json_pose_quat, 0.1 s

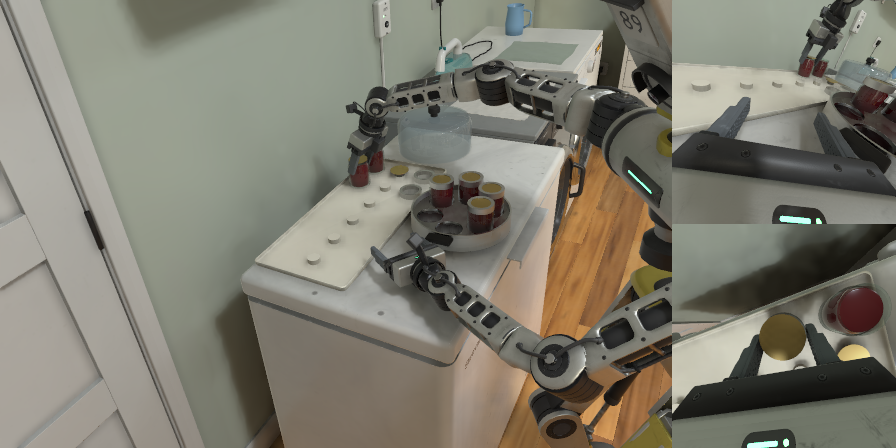R 529 -632 918, 29 -24 -93, -65 -76 0, 59. L 477 -261 897, 37 -93 -9, -93 -37 0, 90. Base. Camera 566 759 1619, 3 -84 -54, -99 3 -10
{"right": {"position": [0.529, -0.632, 0.918], "rotation": [0.066, 0.920, -0.341, 0.180], "gripper": 0.059}, "left": {"position": [0.477, -0.261, 0.897], "rotation": [0.380, 0.611, -0.414, 0.558], "gripper": 0.090}, "base": [0.000, 0.000, 0.000]}

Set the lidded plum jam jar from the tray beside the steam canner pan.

{"right": {"position": [0.528, -0.632, 0.919], "rotation": [0.065, 0.920, -0.341, 0.180], "gripper": 0.048}}
